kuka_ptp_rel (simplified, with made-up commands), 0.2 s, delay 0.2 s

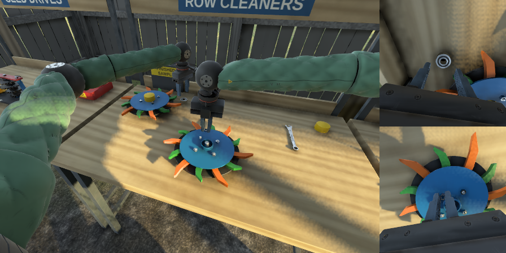R joints 100 17 -99 108 -83 82 -94, 647 131 98, 0 -1 -100, 6 -100 1, 12. L joints 89 42 -89 75 88 -90 -79, 950 335 68, 0 0 -100, -92 38 0, 54. Torso joints 598. Base. Camera 147 31 518, 74 24 -63, 31 -95 0

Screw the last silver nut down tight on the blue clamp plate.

R: PTP_REL {A1 -0.22, A2 -0.28, A3 0.00, A4 -0.03, A5 -0.18, A6 -0.13, A7 -0.85}
R: GRIP(0.2)
